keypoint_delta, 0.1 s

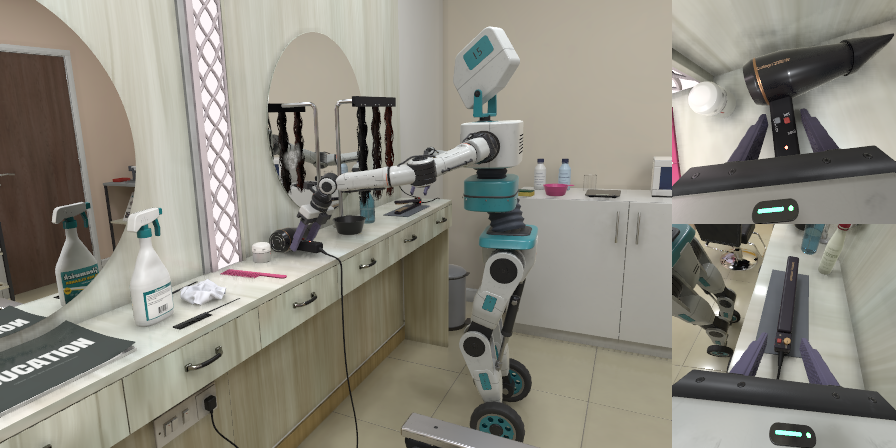R 412 384 2532, -36 70 -61, -86 0 51, 61. L -142 424 1678, -43 86 28, 61 5 79, 62. Base. Camera 1332, -1 21 98, 100 5 0

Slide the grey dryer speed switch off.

R500500500 L506477496499499500499499500 B500500500
